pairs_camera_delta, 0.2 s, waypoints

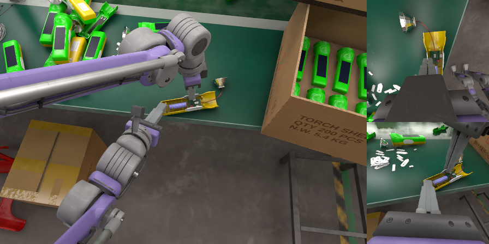R -61 -40 724, 31 -54 78, 93 34 -13, 0. L 23 -78 739, 6 39 92, 17 90 -39, 1. Camera 677, 2 -40 -91

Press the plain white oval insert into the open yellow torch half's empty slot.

R: position x=+1 y=+2 z=+5 rotation rx=+0.2 ry=-0.1 rz=-0.1 | L: position x=+1 y=+4 z=+8 rotation rx=-0.1 ry=+0.2 rz=+0.5 grip=-1
